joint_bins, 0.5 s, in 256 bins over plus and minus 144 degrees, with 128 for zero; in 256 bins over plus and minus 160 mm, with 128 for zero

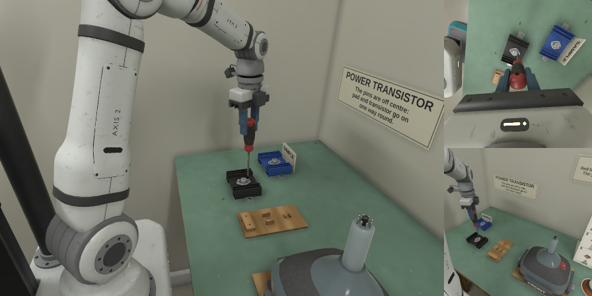R joints -39 14 102 -1 64 -77, 438 301 960, 1 -1 -100, 89 45 0, 31. Torso joints 364. Camera 189 -386 1285, 21 86 -47, 97 -24 -1

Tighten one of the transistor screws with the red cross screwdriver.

128 128 128 128 128 183 50 128
